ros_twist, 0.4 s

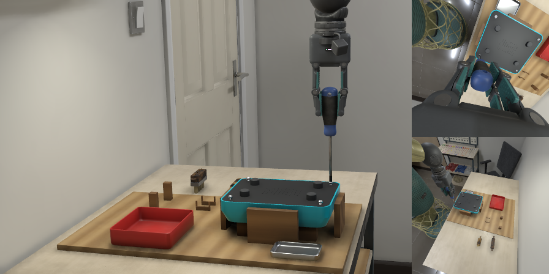R 497 -24 1109, 1 1 -100, 100 4 1, 31. Base. Camera 395 1362 1339, 25 -95 -20, -97 -25 -4

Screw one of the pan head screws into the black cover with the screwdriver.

twist: {linear: {x: -0.002, y: 0.000, z: 0.028}, angular: {x: 0.01, y: 0.01, z: 0.06}}
gripper: {position: 0.000}
cmd_vel: {linear: {x: 0.000, y: 0.000}, angular: {z: 0.000}}
